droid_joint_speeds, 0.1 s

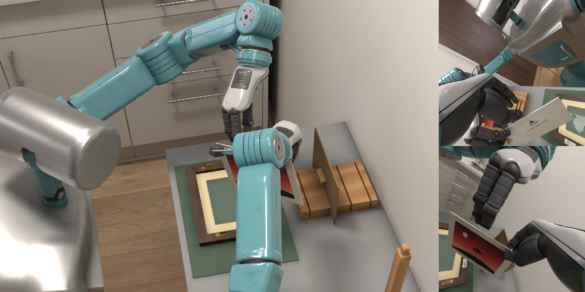R joints 128 23 -77 92 -92 66 -152, 585 22 237, 11 14 -98, 67 72 18, 0, tips 15 41 124, 21 54 125, 4 54 125. L joints 121 24 -61 68 132 -102 -68, 523 79 271, 7 -23 -97, 65 75 -13, 16, tips 15 -32 124, 21 -62 126, 4 -62 125. Torso joints 121. Base. Camera 306 -767 1176, 13 67 -73, 97 -24 -4

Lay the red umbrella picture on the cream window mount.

[-0.03, 0.02, 0.04, 0.00, 0.09, 0.02, -0.19, 1.00, 0.000, 0.000, 0.000, 0.000, 0.000, 0.000, 0.000, 0.000, 0.000, -0.07, 0.01, 0.01, 0.07, -0.02, 0.06, -0.01, 0.84, 0.000, 0.000, 0.000, 0.000, 0.000, 0.000, 0.000, 0.000, 0.000, 0.000, 0.000, 0.000, 0.00]
